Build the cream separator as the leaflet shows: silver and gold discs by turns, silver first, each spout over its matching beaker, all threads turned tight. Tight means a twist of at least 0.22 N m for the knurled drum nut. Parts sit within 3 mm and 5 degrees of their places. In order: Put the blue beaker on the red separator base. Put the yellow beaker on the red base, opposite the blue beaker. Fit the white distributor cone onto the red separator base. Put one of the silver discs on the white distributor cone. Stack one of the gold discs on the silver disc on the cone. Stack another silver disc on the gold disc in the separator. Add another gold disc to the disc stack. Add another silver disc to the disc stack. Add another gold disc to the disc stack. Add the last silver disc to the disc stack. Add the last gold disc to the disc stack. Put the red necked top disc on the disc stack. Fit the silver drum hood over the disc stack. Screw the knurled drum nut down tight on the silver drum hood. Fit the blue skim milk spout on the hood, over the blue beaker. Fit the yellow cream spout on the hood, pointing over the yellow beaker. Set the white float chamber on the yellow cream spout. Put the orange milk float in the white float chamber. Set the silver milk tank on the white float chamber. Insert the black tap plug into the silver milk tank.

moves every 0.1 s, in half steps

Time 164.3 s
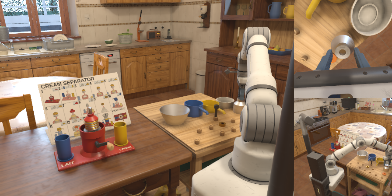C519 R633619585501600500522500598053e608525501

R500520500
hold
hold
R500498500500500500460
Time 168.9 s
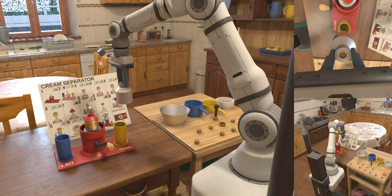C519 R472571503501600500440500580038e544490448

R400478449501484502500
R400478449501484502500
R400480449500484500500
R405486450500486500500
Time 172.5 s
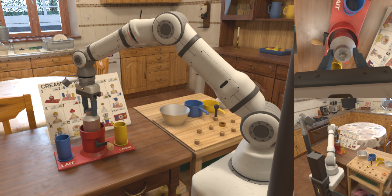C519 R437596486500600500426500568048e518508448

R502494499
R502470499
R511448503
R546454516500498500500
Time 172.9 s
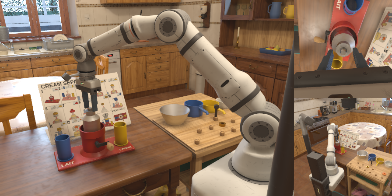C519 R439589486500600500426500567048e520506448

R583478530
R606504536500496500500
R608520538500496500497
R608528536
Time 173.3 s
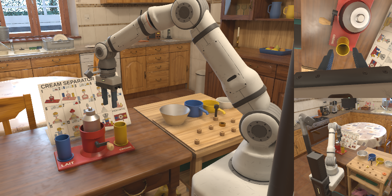C519 R460591493499600500425500566045e533497448

R608530538499498498500
R608530538499496498500
R608530538
R607530538502496499500
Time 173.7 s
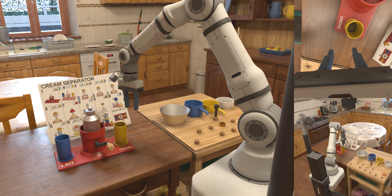C519 R479596500500600500423500564045e544491450

R608530538502496499500
R608528538500496500500
R607530538
R607530538499496498500
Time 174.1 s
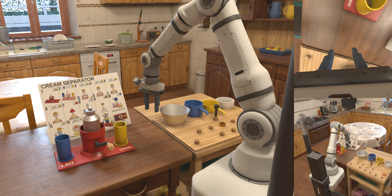C519 R502602508499600500422500562045e553488453

R606530536501496498500
R607528538502496499500
R607528538
R608530538500498500500
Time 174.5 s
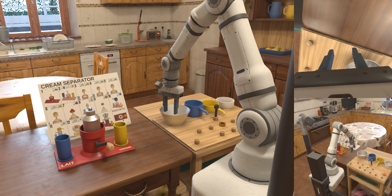C519 R527609517499600500420499560045e561487457

R607530538499496498500
R607530538
R607530538502496499500
R608530536
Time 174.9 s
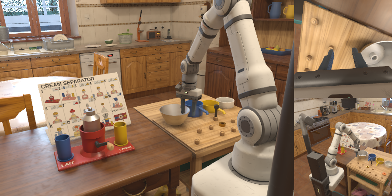C519 R549616525499600500418499558045e568488463

R608530538499496498500
R607530538499496498500
R607530540
R607528538502498499500
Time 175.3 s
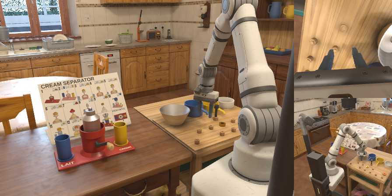C519 R569621531500600500417500556045e577492471

R607528538502496499500
R600528538
R590528533499498498500
R565530523499498498500
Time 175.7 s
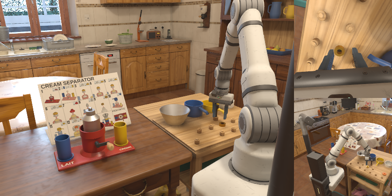C519 R591628539500600500416500554045e587497479

R537530514
R516520506
hold
hold
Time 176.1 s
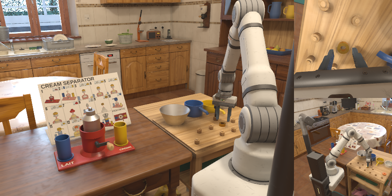C519 R595631540500600500416500554045e589500482

hold
hold
hold
R500518500
R500536500501500502500
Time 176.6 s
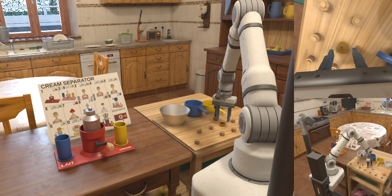C519 R595631540500600500416500554045e589500483

R500540500
R500530500
hold
hold
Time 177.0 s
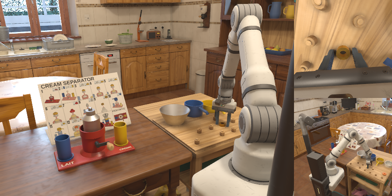C519 R595639540499600500416500554045e590504487

R500500500
R499500498502500499492
hold
hold
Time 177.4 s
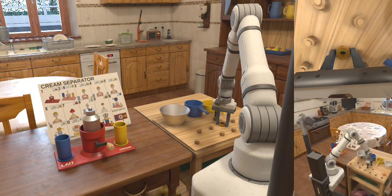C519 R594639540500600501416499554037e590503486

R500500500500500500492
hold
R500500500498500501492
hold
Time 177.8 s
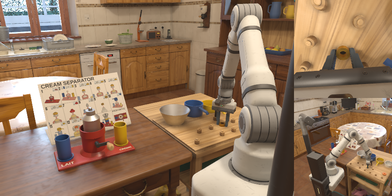C519 R594639540500600501416499554033e590503487

R500500500500500500500
hold
hold
R491476496500496500500
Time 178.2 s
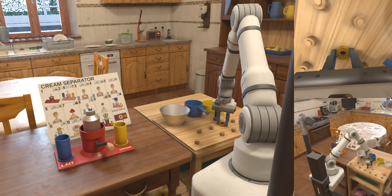C519 R594639540500600501416499554033e590503487

R474456491500492500500
R442448479500484500500
R414456468500478500500
R398462464500472500500
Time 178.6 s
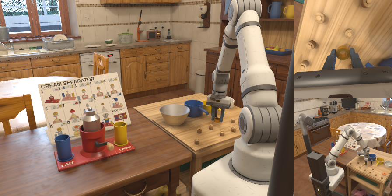C519 R586631538500600501412499547033e584497479

R393464462500472500500
R395466461500472500500
R395466461498472501500
R395466461498472501500
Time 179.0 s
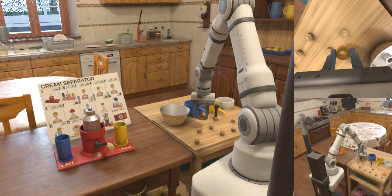C519 R562623529501600501403500526033e574492470

R394464464501472502500
R394464464501472502500
R396466463499472502500
R396466463498472501500
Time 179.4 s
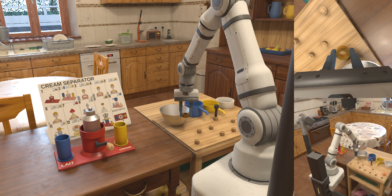C519 R540616521500600501400500506033e566489462

R394466464500472500500
R393464462500472500500
R395464461501472502500
R396464463499472502500
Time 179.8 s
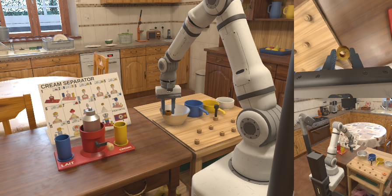C519 R518609513500600501401501486033e558488456

R396466463499472502500
R394466464500472500500
R394466464500472500500
R396464463500472500500
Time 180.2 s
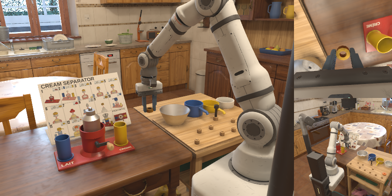C519 R496601506500600501406501467033e551489452

R396466463499472502500
R396466463499472502500
R396466463500472500500
R396466463500472500500
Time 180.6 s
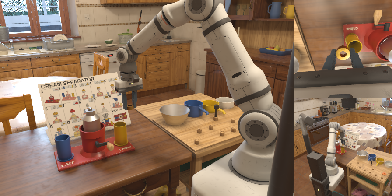C519 R475594498500600501414500448033e542492449

R395466461500472500500
R396464463501472502500
R396464463501472502500
R400468464498472501500
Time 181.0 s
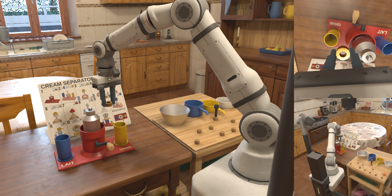C519 R453587491500600501427501432033e531497447

R410474467498476501500
R433488477500482500500
R456502485501488502500
R479506493
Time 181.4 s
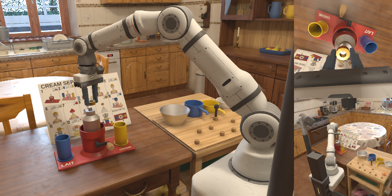C519 R439585485500600501437500423033e521504447

R493502498
hold
hold
R501504502
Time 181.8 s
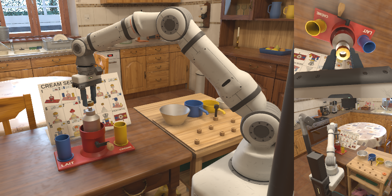C519 R438585485499600501437500422033e521505447

R499508504
R499510502
R500508500
R500510500
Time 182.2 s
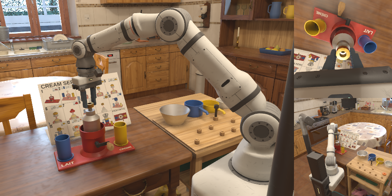C519 R437587485499600501437500422033e520506447

R500510500
R500510500498500499500
R502508499
R502506499500500500500
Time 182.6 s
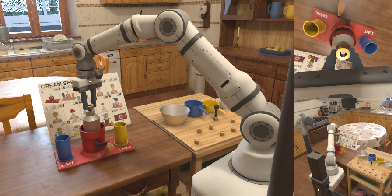C519 R437589486500600500437499422033e520506448

R500504500500506500500
R500502500500546500500
R500502500500588500500
R500502500500612500500
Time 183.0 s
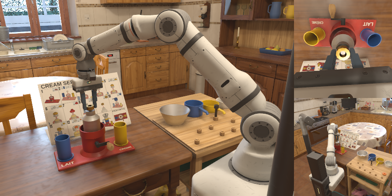C519 R437589485499600500412499453033e520506448

R500502500500616500500
R502500499499616498500
R502500499499616498500
R502500499499618498500
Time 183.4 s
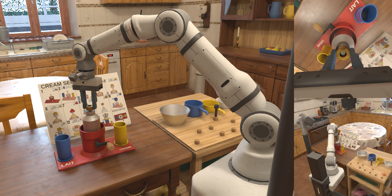C519 R437589485499600500403499523033e520506448

R502500499499618498500
R502500501499616498500
R502500501499616498500
R502500501499616498500
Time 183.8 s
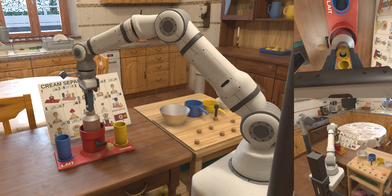C519 R437589485499600500461499592033e520506448

R502500501499616498500
R502500501499618498500
R502500501498618501500
R502500501498616501500
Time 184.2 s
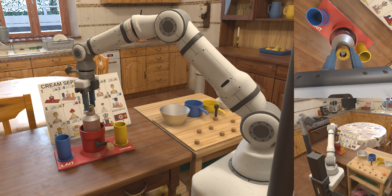C519 R437590485499600500541500591033e520506448

R502500501500616500500
R502500501499616498500
R502500501498618499500
R502498501500618500500
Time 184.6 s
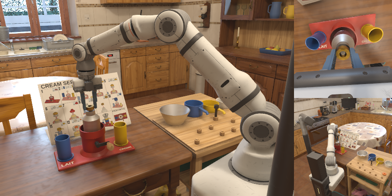C519 R437590485499600500595501531033e520506448

R502498501500616500500
R502498501500616500500
R502498501500618500500
R502498501500618500500
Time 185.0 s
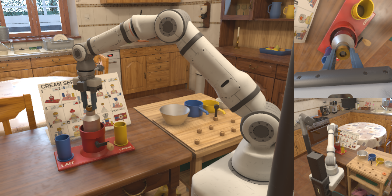C519 R437590485499600500587501451033e520506448

R502498501500616500500
R502498501500616500500
R502498501499616498500
R502498501500616500500
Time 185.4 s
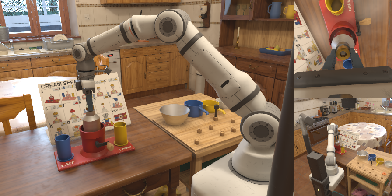C519 R437590485500600500524501403033e520506448

R502498501500610500510
R502498501500572500507
hold
R500498500500504500500
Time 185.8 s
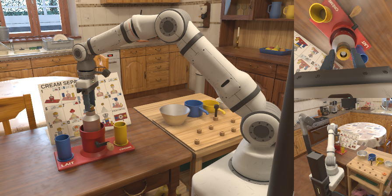C519 R438590486499600500482500402040e520506448

hold
hold
hold
R499500498500454500500
R499500498500408500500
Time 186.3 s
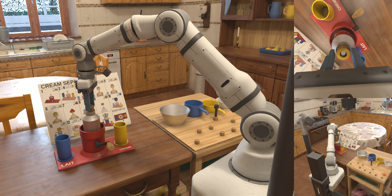C519 R437590486499600500502500400040e520506448

R500500500500384500500
R500500500500384500500
R500500500500384500500
R500500500499382502500
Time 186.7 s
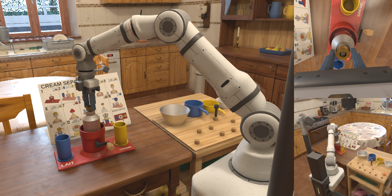C519 R437590485499600500575501434040e520506448

R500500500499382502500
R500498500500382500500
R499498498502382499500
R499500498500382500500
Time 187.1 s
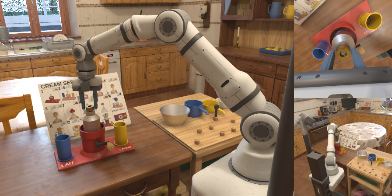C519 R437590485499600500599501512040e520506448

R502500499501384502500
R501500502501384502500
R500500500500382500500
R500500500500382500500
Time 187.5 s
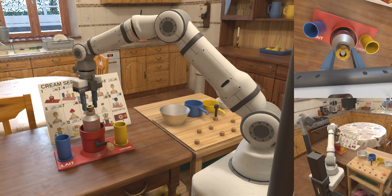C519 R437590485499600500566501575040e520506448

R500500500500382500500
R502498499501384502500
R500500500501384502500
R500500500500382500500
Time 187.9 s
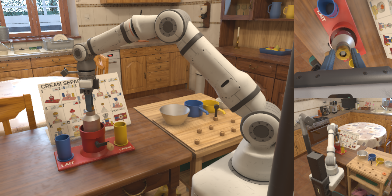C519 R437590485499600499479501598040e520506448

R500500500500382500500
R499500498500382500500
R502500499501382502500
R502500499501390502500
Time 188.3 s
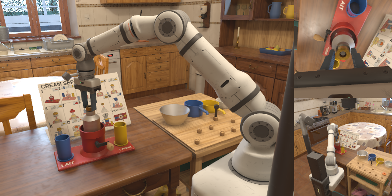C519 R437590485500600499419500559040e519507448

R502500499501430502500
R500500500500472500500
hold
R500500500500500500492
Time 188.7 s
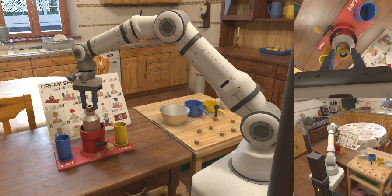C519 R437590485500600499405500531040e519507448

hold
R500498500
hold
R500498500500500500492
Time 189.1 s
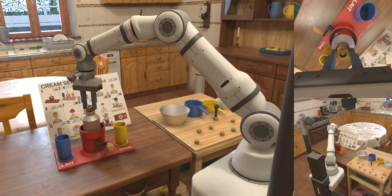C519 R437590485500600499405500531033e519507448

hold
R500498500502508499500
R500498500502546499500
R500500500500588500500
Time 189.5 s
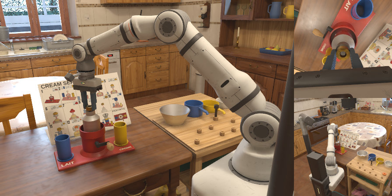C519 R437590485500600500409500542032e519507448

R500500500500612500500
R500500500499618498500
R500500500499618498500
R500500500499618498500
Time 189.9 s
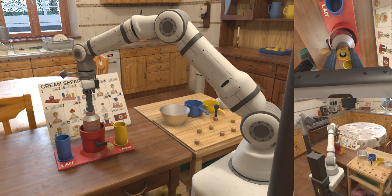C519 R437590485499600500478500598032e520507448

R500498500499618498500
R500498500498618499500
R500498500498616499500
R500498500498616501500
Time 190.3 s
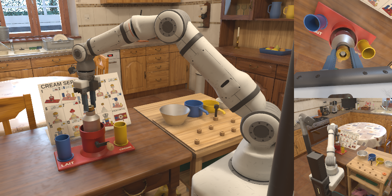C519 R437590486499600500557501582032e520507448

R500498500498618501500
R500498500498618501500
R500498500500618500500
R500498500498618501500
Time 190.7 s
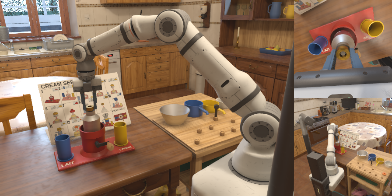C519 R437590486499600500597501523032e520506448

R500498500498618501500
R500498500499618498500
R500498500500618500500
R500498500500618500500
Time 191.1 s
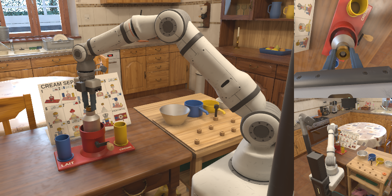C519 R437590486499600500576501435032e520506448

R500498500499616498500
R500498500500616500500
R500498500498618501500
R500498500498610501510
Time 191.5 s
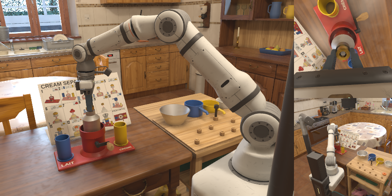C519 R437590485499600500514501401032e520506448

R500498500500572500508
hold
hold
R500500500498500501500
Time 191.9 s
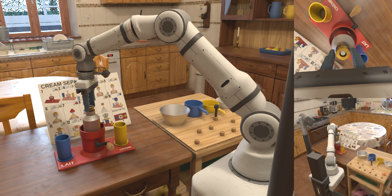C519 R437590486499600501482500402040e520506448

hold
hold
hold
R501500498500456500500
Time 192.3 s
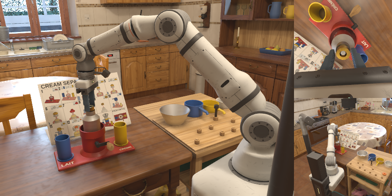C519 R437590486499600500482500402040e520506448

R502500499500412500500
R502500499500390500500
R500500500500390500500
R500500500500388500500
